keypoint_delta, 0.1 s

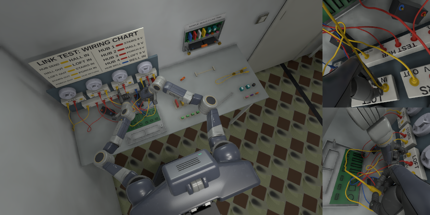R -117 1254 530, 17 99 -1, -98 17 6, 0, tips 18 35 106, 19 56 108, 7 45 63, -10 43 56, -22 42 51. L -327 1264 600, -48 -10 87, -20 -96 -21, 0, tips 12 -32 126, 18 -45 123, 7 -45 64, -10 -42 57, -21 -41 52. Base. Camera 1474, -3 93 36, 100 3 0

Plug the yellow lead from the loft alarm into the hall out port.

R499502503496500500505499499t501512494i502487491m500499501r500500500l500500500 L494498506500502500500502500t503482495i501505498m500501501r500500500l501500500 B500500500
